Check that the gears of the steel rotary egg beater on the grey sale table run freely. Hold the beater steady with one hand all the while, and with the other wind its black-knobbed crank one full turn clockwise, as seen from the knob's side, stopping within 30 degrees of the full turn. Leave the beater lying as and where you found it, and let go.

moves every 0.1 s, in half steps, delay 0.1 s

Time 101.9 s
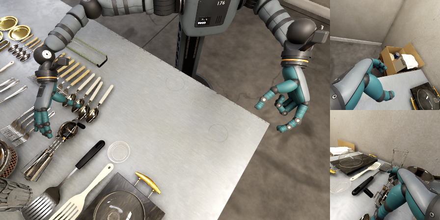C562 R415660323540583461462476411096t517474617i523620617m504615624r487612620l466617592e432626423 L570620307433553448429471564068t515494624i524411625m506411625r490460566l478460559e619633384

R544422501
R538440500
R526460501
R514480502
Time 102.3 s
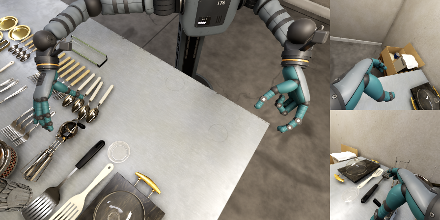C562 R423645323539583461462476411096t517474617i523620617m504615624r487612620l466617592e432626426 L570620307433553448429471564070t515496624i524411625m506411625r490460566l478460559e619633384

R506492503
hold
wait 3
R500500502
hold
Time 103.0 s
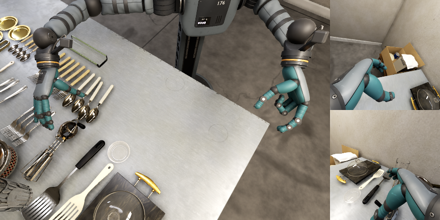C562 R424644323540583461462476411096t517473617i523620617m504615624r487612620l466617592e432626426 L570620307433553448429471564070t515496624i524411625m506411625r490460566l478460559e619633384

hold
hold
hold
hold
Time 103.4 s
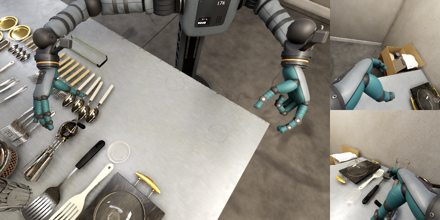C562 R424644323540583461462476411096t517473617i523620617m504615624r487612620l466617592e432626426 L570620307433553448429471564070t515496624i524411625m506411625r490460566l478460559e619633384

R502498502
hold
hold
hold
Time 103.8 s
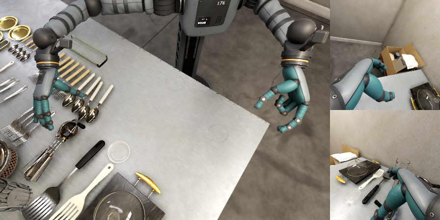C562 R424644322540583461462476411096t517473617i523620617m504615624r487612620l466617592e432626426 L570620307433553448428471564070t515496624i524411625m506411625r490460566l478460559e619633384

done
